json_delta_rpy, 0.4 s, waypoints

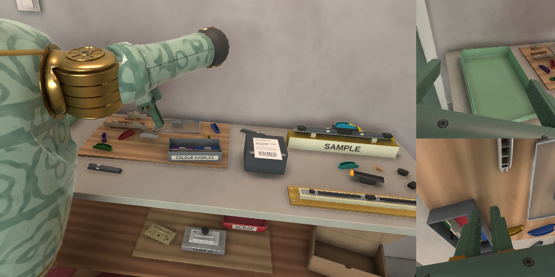R 474 -324 85, -4 -39 -92, 100 -8 -1, 13. L 387 337 334, 77 -48 -41, -55 -83 -6, 110. Base. Camera -412 -395 522, 87 -9 -49, -8 -100 4

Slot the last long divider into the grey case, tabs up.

{"right": {"position": {"x": 97.8, "y": 128.3, "z": -6.2}, "rotation": {"roll": 0.7, "pitch": -0.6, "yaw": -3.5}}, "left": {"position": {"x": -0.2, "y": -0.1, "z": 0.0}, "rotation": {"roll": 0.0, "pitch": -0.1, "yaw": -0.1}}, "base": {"forward": 0.0, "left": 0.1, "turn_left": 0.0}}
